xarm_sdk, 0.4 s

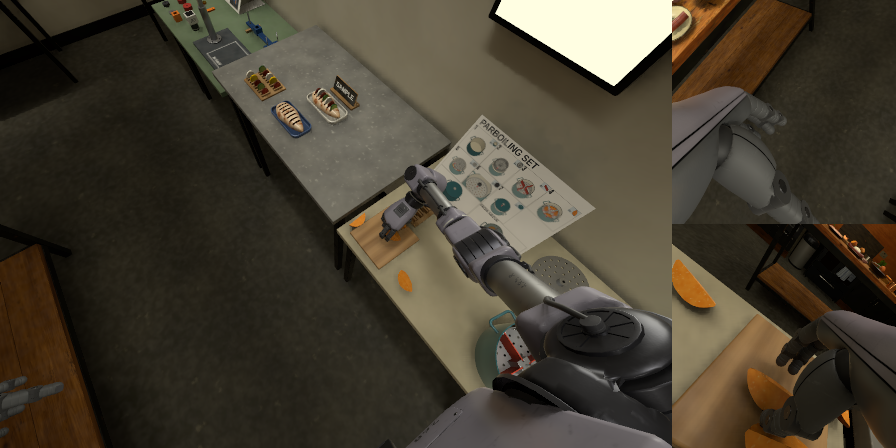R 391 -408 45, 0 9 -100, -5 99 9, 49, tips 15 15 125, 23 79 125, 5 79 125, -11 40 66, -27 38 59. L 426 385 446, 3 -51 -86, -47 -77 44, 96, tips 15 12 123, 26 -105 124, 5 -106 125, -16 -106 122, -40 -102 103. Base. Head -35 66. Camera 209 -34 933, 33 -23 -91, -57 -82 0
right.set_servo_cartesian([391.0, -407.9, 44.9, 174.9, 0.2, -177.0])
right.set_gripper_position(437)
right.move_thumb(14.8, 14.7, 124.5)
right.move_index(23.4, 79.2, 125.4)
right.move_middle(5.0, 79.0, 125.3)
right.move_ring(-11.3, 39.9, 65.9)
right.move_little(-27.1, 38.1, 59.2)
left.set_servo_cartesian([426.1, 384.7, 445.7, 152.9, -15.3, -23.7])
left.set_gripper_position(850)
left.move_thumb(15.0, 12.0, 123.1)
left.move_index(25.9, -105.5, 124.4)
left.move_middle(5.0, -106.2, 125.3)
left.move_ring(-16.1, -106.4, 121.7)
left.move_little(-39.7, -102.0, 103.2)
base.move(0.0, 0.0, 0.0)
head.move(-35.1, 66.0)

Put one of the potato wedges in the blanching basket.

right.set_servo_cartesian([390.7, -408.0, 36.3, 175.0, 0.2, -177.0])
right.set_gripper_position(442)
right.move_index(23.6, 79.5, 125.5)
right.move_middle(5.0, 79.2, 125.3)
right.move_ring(-11.3, 39.9, 66.0)
right.move_little(-27.4, 38.1, 58.6)
left.move_thumb(15.0, 11.9, 123.1)
left.move_index(25.9, -105.4, 124.4)
base.move(-0.1, -0.1, 0.0)
